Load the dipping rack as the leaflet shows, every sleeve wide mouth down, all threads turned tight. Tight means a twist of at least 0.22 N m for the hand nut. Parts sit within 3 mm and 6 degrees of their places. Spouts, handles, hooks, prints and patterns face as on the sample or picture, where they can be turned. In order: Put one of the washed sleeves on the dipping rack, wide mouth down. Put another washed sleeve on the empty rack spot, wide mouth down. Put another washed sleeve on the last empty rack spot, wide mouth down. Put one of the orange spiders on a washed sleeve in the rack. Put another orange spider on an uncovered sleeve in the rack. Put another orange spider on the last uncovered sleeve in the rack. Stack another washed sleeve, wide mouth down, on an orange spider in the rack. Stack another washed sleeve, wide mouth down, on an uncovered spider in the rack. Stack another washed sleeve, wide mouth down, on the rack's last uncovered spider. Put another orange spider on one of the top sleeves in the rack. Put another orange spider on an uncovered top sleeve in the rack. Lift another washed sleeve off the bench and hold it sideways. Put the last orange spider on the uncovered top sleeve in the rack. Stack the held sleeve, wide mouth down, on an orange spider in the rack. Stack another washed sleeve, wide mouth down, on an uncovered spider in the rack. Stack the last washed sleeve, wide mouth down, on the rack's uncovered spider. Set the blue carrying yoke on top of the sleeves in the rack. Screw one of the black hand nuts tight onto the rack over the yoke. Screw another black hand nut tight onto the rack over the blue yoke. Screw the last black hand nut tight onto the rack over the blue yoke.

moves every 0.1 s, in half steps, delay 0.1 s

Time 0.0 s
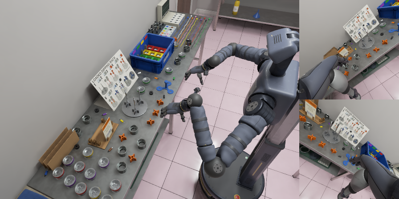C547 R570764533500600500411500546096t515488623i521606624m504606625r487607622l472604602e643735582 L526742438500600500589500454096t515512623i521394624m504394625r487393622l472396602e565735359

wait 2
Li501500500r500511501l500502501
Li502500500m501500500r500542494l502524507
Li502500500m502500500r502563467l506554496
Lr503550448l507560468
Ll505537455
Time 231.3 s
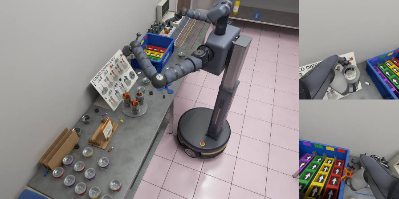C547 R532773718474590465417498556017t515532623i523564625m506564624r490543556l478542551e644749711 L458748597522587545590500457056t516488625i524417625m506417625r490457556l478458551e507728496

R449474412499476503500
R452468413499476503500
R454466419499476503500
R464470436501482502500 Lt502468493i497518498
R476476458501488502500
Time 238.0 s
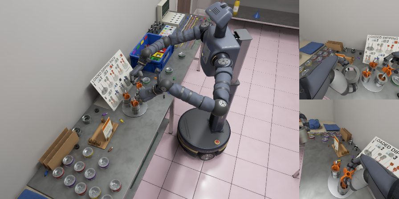C547 R471771536514590459406499465017t515532623i524564625m506564625r490543556l478542551e524749634 L484748486487587548597500526056t516489625i523417626m506417625r490457556l478458551e586728440

R500508500
R501508502
R503510501
R503508501
hold
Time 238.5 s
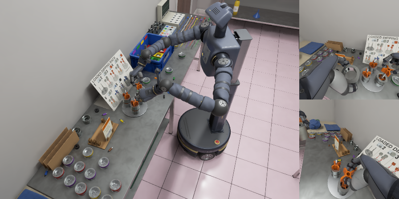C547 R470773536514590459407498464017t515532623i524564625m506564625r490543556l478542551e524751634 L484748486487587548597500526056t516489625i523417626m506417625r490457556l478458551e586728440

R500500500 Lt502468493i499518497
hold
hold
R501522502
R501548502
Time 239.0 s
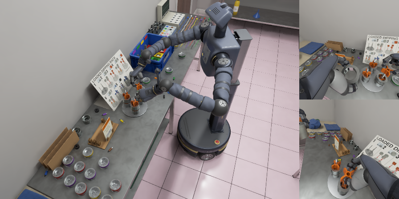C547 R470774536514590459407498464017t515532623i524564625m506564625r490543556l478542551e524751634 L484748486487587548597500526056t515489624i523417625m506417625r490457556l478458551e586728440

R501564502
R501562502501500502500
R501550502
R501534502e504510501
R501524502
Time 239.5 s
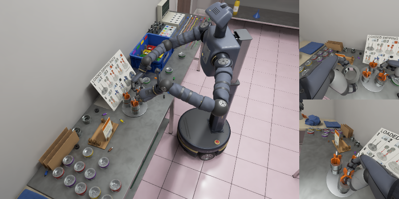C547 R471789536514590459407498464017t515532623i524564625m506564625r490543556l478542551e527759635 L484748486487587548597500526056t515489624i523417625m506417625r490457556l478458551e586728440

R501518502
hold
hold
R501504502502500499500
Rt502525490i498486495
R500500500500500500500
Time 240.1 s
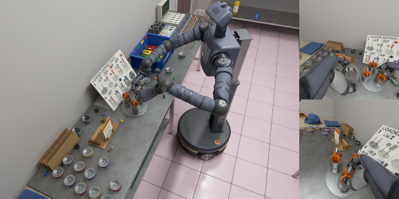C547 R471792536514590459407498464017t515532623i524564625m507564625r490543556l478542551e528759635 L484748486487587548597500526056t515489624i523417625m506417625r490457556l478458551e586728440

hold
hold
R501500502
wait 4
Rt502524491i499487496m499488494 L499498504
Rt501512496i499494498m499494497 L494508524
R501502502t500499500i500501500m500500501 L487518547499500498500
Rt500498500i500502500m500501500 L479528571
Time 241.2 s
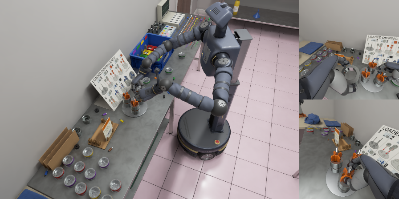C547 R471792536514590459407498464019t515531623i523565625m506564625r490543556l478542551e528759635 L482751490488587548597499526056t515489624i523417625m506417625r490457556l478458551e584729441

Rt500497500i500503500m500502500 L474532588497500499500
Rt500497500i500503500m500503499 L475534596497498499500
R499496503t500491500i500508500m500509499r500498502l500499502 L476532598
R498474507t500492501m500508500r500499504l500499503 L478530597498498501500e438514535
R498448511500500500500i500504500r500497505l501498506 L480530597498496501500e438512539
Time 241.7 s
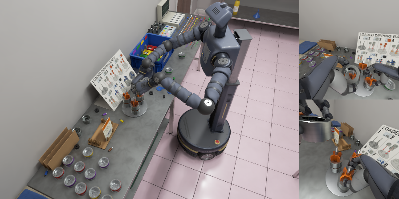C547 R470790537514590459407498464035t515522624i523573625m507573624r490541558l478541552e527759635 L475760515488588547596498527056t515489624i523417625m506417625r490457556l478458551e567734449

R499424522504504499500t500497501r500499506l500499504 L480530597499494503500
R500412534506508500500r500500504l500500502 L482536592499494503500
R501410551507510502500r500501503l500500502 L490554565497494503500
R507420566509510501500r500500502 L496570536499494503500
R511432577508510499500r500500502 L499566515
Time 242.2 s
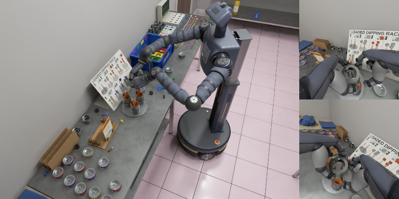C547 R470769548510592463404499471040t515519624i523574625m507574625r490541564l478540558e524749643 L471774535484588544595501532056t515489624i523418625m506417625r490457556l478458551e555742460

R514448586508510499500l500500501e505472566 L501548504501500502500
R515458595506510500500r500500501l500500501e509472573 L502524499
R518468598508510499500
R519476600508510499500
R520482601508508499500l501499501
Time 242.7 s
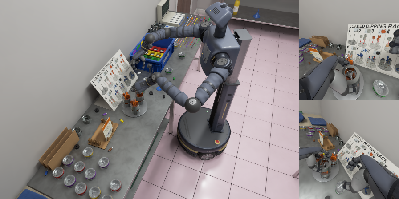C547 R474758574507595468402501481040t515519625i523574625m507574625r490541566l478540559e528743662 L471781535484588545595501532056t515489624i523418625m506417625r490457556l478458551e556745460

R520486601509508501500
R521490601509508501500
R521492601508508499500
R521494601506508500500
R521494601506508500500e550482569
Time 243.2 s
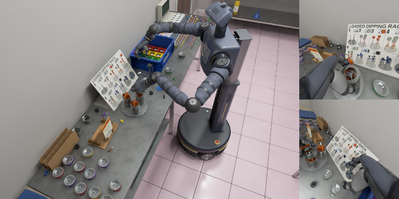C547 R479756601504597475401501489040t515519624i523574625m507574625r490540566l479539560e538741681 L471781535484588545595501532056t515489624i523418625m506417625r490457556l478458551e556745460

R521494601508508499500
R521492601509508501500
R521492601509508501500
R520488601510508498500
R520482601510508498500
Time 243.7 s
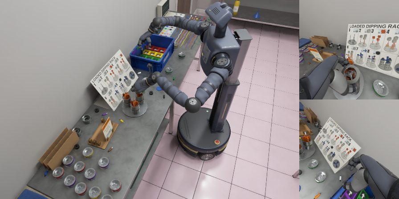C547 R484754629502598482400501496040t515519624i523574625m507574625r490540566l479539560e554737698 L471781535484588545595501532056t515489624i523418625m506417625r490457556l478458551e556745460

R519478595511508500500
R517474589511508500500
R514476569509508501500
R509480548507506502500
R504488522
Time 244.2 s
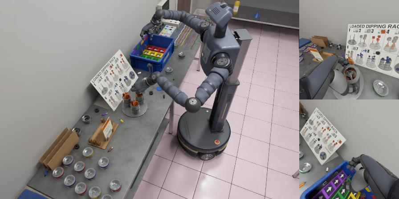C547 R488748649500599490400500503040t515519624i523574625m507574625r490540566l479539560e565732705 L471781535484588545595501532056t515489624i523418625m506417625r490457556l478458551e556745460

hold
R500500500
hold
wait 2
R502498499 L500504500497500497500
L500514500496500495500
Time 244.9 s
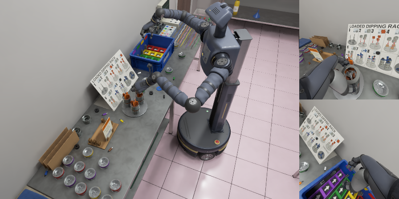C547 R488748651500600491400500504040t515519625i523574625m507574625r490540566l479539560e567732706 L471781535484588545595501532056t515489624i523418625m506417625r490457556l478458551e556745460

L500520500e497500503
L500524500e501504502
L500522500e504506499
L502520499
L502514499
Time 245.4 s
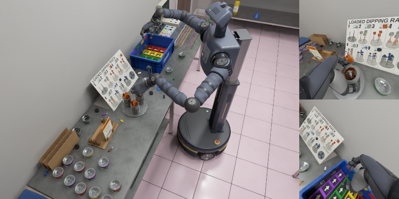C547 R488747651500600491400500504040t515519625i523574625m507574625r490540566l479539560e567731706 L471787535486589543595500532056t515489624i523418625m506417625r490457556l478458551e555746461

L502510499
L502506499
hold
hold
L500504500t502475496i498513499m500511498
Lt500491500i499504500m500504500
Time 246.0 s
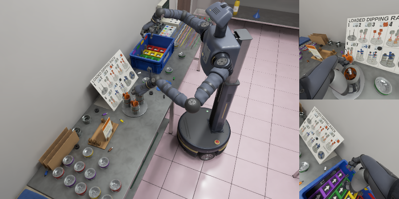C547 R489747651500600491400500504040t515519624i523574625m507574625r490540566l479539560e567732706 L471789535485589543595500532058t515490625i523417625m506417625r490457556l478458551e556747461

Lt500501500i500499500m500499500
Lt500502500i500498500m500498500
Lt500502500i500497500m500497500
R500500500 Lt500503500i500496500m500496500
Lt500509500i500491500m500491500r500502504l500501504
Lt500507500i500494500m500494500r500501504l500501503
Lt500504500m500497500r500502507l501502505
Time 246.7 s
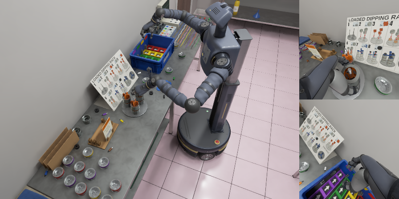C547 R488747651500600491400500504040t515519625i523574625m507574625r490540566l479539560e567732706 L471789535486589543595500532073t515497625i524409625m507409625r490458558l478459553e555747461

Ll500500503
Lt500499500i500501500r500501505l500500503
Lr500500502l500500502
Lr500500502
L500498500l500500501
Ll500500501
hold
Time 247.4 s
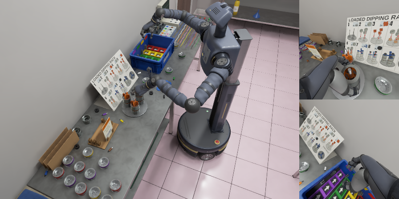C547 R488747651500600491400500504040t515519625i523574625m507574625r490540566l479539560e567732706 L471789535486589543595500532075t515498625i524408625m507408625r490460566l478460558e555747461

L502494499
L504474492498500501500
L507452478496502501500l501501501
L516444450492506501500
L525448421487508500500
L529452404485510499500
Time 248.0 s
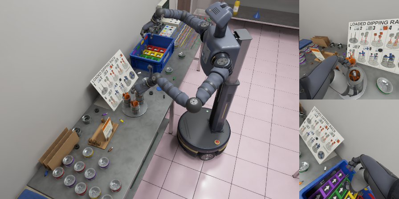C547 R488748651500600491400500504040t515519625i523574625m507574625r490540566l479539560e567732706 L473780528486591539595502530075t515498625i524408625m507408625r490460566l479461559e561741455

L528458401482510498500e554454455
L526460401482508496500
L524462402480508492500
L523462405478508491500
L520464408475508490500
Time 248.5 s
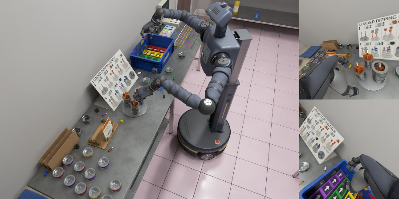C547 R488747651500600491400500504040t515519625i523574625m507574625r490540566l479539560e567732706 L481769500492597524598503521075t515498625i524408625m507408625r490460566l479461560e575731445

L516470426478506491500
L511478449483506493500
L506488475490504495500
hold
hold
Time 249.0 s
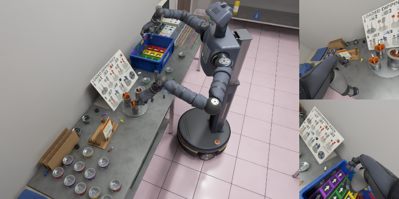C547 R488747651500600491400500504040t515519625i523574625m507574625r490540566l479539560e567731706 L484763485499600510599499516075t515498625i524408625m507408625r490460566l479461560e578728443

hold
hold
hold
L498502501
hold
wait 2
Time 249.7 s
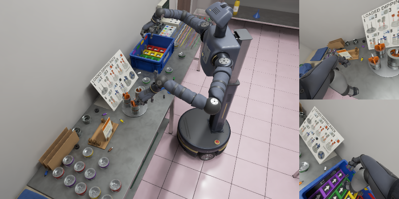C547 R488747651500600491400500504040t515519625i523574625m507574625r490540566l479539560e567731706 L484763486499600509599499516075t515498625i524408625m507408625r490460566l479461560e577728444

hold
L500500500 B500500504
B500500511
B500500520
L501502497 B500500529
B500500536
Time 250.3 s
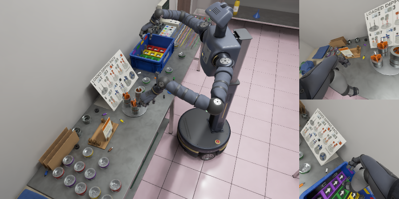C547 R486748646500600491400500500040t515519624i523574625m507574625r490540566l479539560e563731704 L488763480499600509598499520075t515498625i524408625m507408625r490460566l479461560e581728442

R499500496 L503500497 B500500543
B500500550
B500500557
L501500497 B500500562
R501498497 L501500497500498500500 B500500567
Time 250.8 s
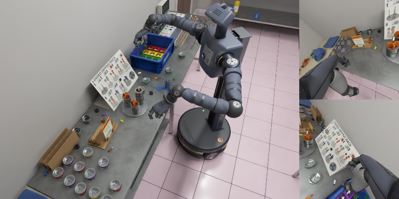C547 R474748615502600491402500479040t515519625i523574625m507574625r490540566l479539560e536732688 L511763454497600509592499540075t515498625i524408625m507408625r490460566l479461560e612728436

B500500572
B500500576
B500500579
B500500581
B500500583
